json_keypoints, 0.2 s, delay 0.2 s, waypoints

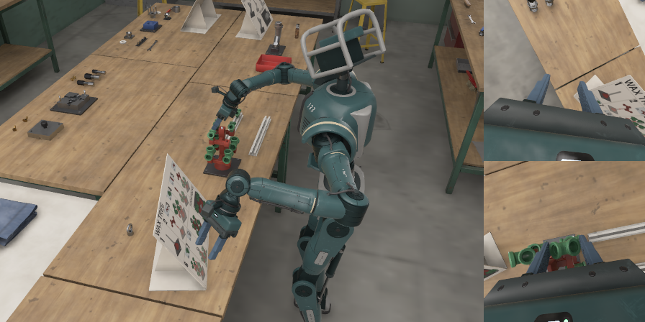R 527 -184 200, 47 -1 -88, -4 -100 -1, 55. L 342 644 335, 34 37 -86, 75 -66 1, 54. Base. Camera 79 1483 1283, 16 -79 -60, -98 -20 1
{"right": {"points": [470.8, -182.7, 305.6, 528.8, -146.9, 200.0, 525.6, -221.6, 199.4]}, "left": {"points": [301.2, 599.3, 438.9, 369.5, 619.7, 335.5, 313.8, 668.9, 335.1]}, "base": [0.0, 0.0, 0.000]}

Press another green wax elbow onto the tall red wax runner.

{"right": {"points": [470.8, -183.4, 300.8, 528.4, -151.9, 195.2, 526.1, -216.9, 194.6]}, "left": {"points": [301.7, 599.0, 439.2, 370.0, 619.3, 335.8, 314.3, 668.6, 335.4]}, "base": [0.0, -0.2, 0.000]}
